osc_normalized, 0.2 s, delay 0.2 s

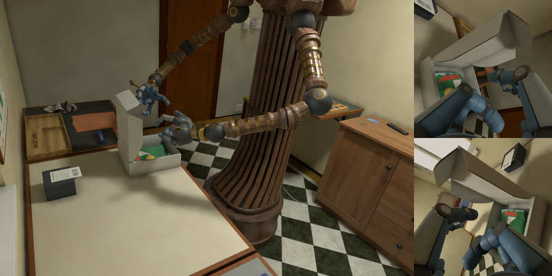R 730 -111 1000, 56 79 -25, -35 -4 -94, 37, tips 0 -27 176, -26 0 114, 0 30 179, -140 0 161. L 741 161 1000, 52 -82 -24, 35 -5 94, 36, tips 0 26 176, -26 0 113, 0 -30 179, -139 0 161. Base. Camera 1173 1208 1568, -49 -74 -47, -86 51 9

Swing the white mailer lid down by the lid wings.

[0.009, -0.037, 0.030, 0.135, 0.127, -0.100, 0.62, 0.000, 0.000, 0.000, 0.000, 0.000, 0.000, 0.000, 0.000, 0.000, 0.000, 0.000, 0.000, 0.009, 0.034, 0.031, -0.125, 0.129, 0.099, 0.63, 0.000, 0.000, 0.000, 0.000, 0.000, 0.000, 0.000, 0.000, 0.000, 0.000, 0.000, 0.000, 0.000, 0.000, 0.000]
